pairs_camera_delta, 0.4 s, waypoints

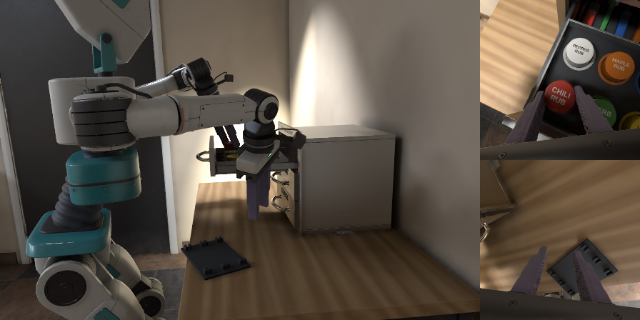R 45 114 829, 2 86 52, -45 47 -76, 45. L -31 -57 1165, 37 84 41, 58 14 -80, 51. Base. Camera 417, -4 -98 -20

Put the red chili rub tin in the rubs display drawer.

R: position x=+0 y=+0 z=+0 grip=+1 | L: position x=+0 y=+10 z=+2 rotation rx=-0.1 ry=+0.0 rz=+0.0 grip=-5 | base forward=+0 left=+0 turn_left=+0.0
